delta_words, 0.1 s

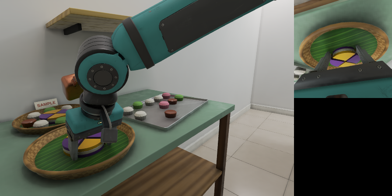R -145 216 366, -29 90 32, -74 0 -68, 80. Camera 241, -1 25 97, 100 4 0

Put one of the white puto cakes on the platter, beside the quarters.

R right 1 up 4 near 1 tipaway 0
